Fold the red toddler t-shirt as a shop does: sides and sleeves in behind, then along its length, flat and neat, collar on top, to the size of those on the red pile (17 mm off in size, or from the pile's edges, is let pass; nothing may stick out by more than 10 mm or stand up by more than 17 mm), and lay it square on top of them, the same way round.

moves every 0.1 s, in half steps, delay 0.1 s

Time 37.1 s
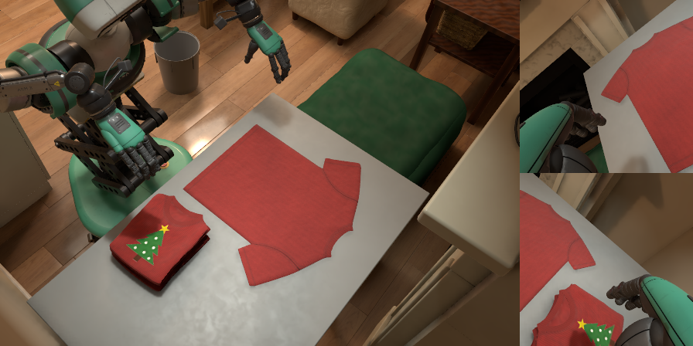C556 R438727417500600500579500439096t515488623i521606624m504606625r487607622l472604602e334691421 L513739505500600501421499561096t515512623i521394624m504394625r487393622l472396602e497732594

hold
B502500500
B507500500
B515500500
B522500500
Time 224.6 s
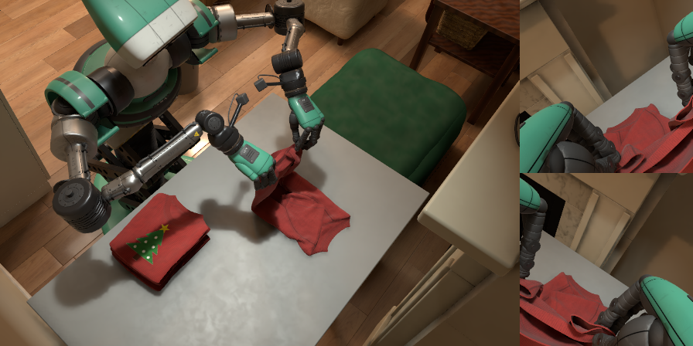C556 R516748419522597508583485445000t516539624i522553626m504553624r487546622l473549609e415724381 L537748444494597477437514577000t514455623i522450625m502448626r488453622l473451609e533731555

R520492482 L520492484
R524496479 L524496479
R526498477 L526498477
R528500477 L528500477498500498500
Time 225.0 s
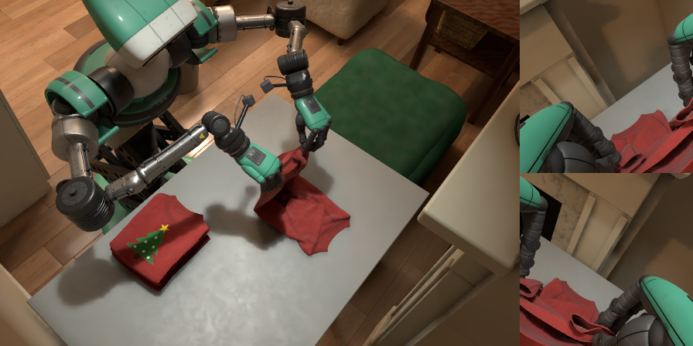C556 R520746415523597507583485446000t516539624i522553626m504553624r487546622l473549609e418724382 L542746440495597477437515576000t514455623i522450625m502448626r488453622l473451609e534731551

R528502477500502498500 L527504475
R528508477 L530510477
R528516477e508502503 L527516475
R526522477498500498500 L528520477498500498500
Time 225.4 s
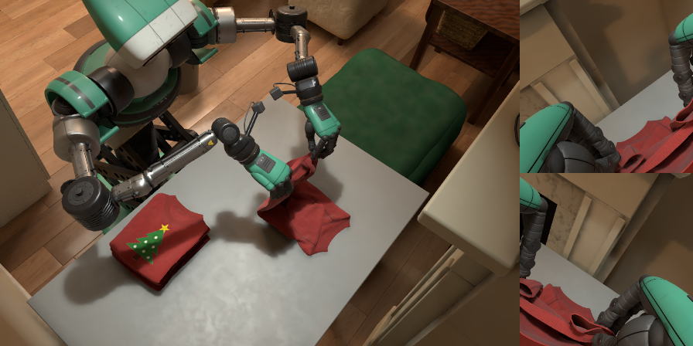C556 R526748410523597507582484445000t516539624i522553626m504553624r487546622l473549609e420725383 L548748435496597476437516576000t514455623i522450625m502448626r488453622l473451609e534732546

R526522477 L526524477
R524524477 L526524479
R522522480500500498500 L524522479
R520522482 L522522480498498498500
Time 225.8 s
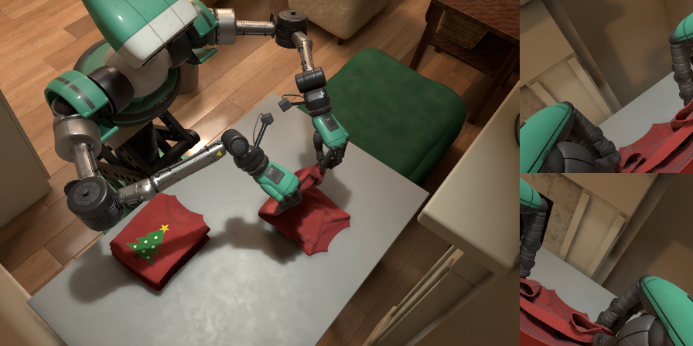C556 R531752405524597506582484445000t516539624i522553626m504553624r487546622l473549609e422727383 L553752430496597476437517576000t514455623i522450625m502448626r488453622l473451609e535734543

R520522484 L520522482
R519522486498500498500 L518522484e501502488
R517522486 L517522486
R515520486 L515520486
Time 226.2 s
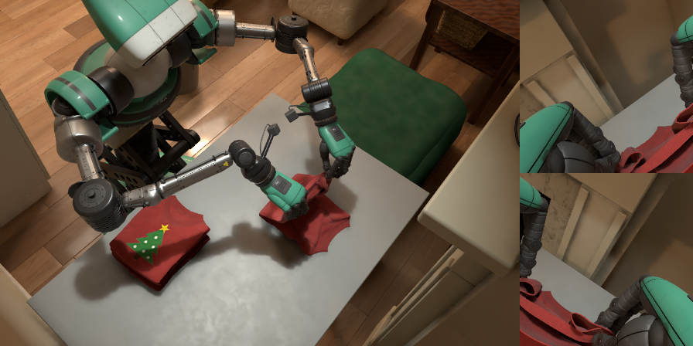C556 R535757402524597505582482445000t516539624i522553626m504553624r487546622l473549609e424730384 L558757427497597475437518576000t514455623i522450625m502448626r488453622l473451609e535735540

R513518487500502498500 L513520489500500498500
R511520489 L513520489
R511518491 L511518491498500498500
R508512495 L507512493
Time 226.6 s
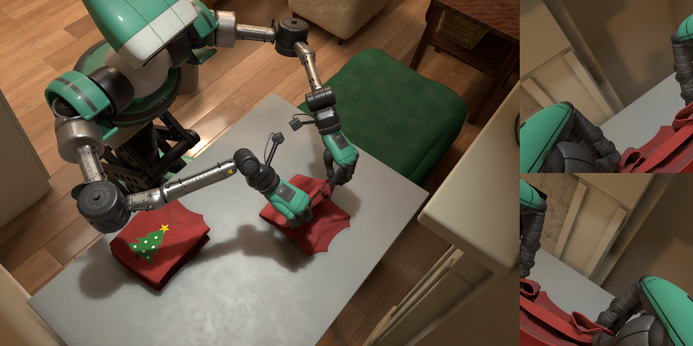C556 R538761399525597505581482445000t516539624i522553626m504553624r487546622l473549609e425732385 L560761424498597475437518576000t514455623i522450625m502448626r488453622l473451609e534737538

hold
hold
hold
hold
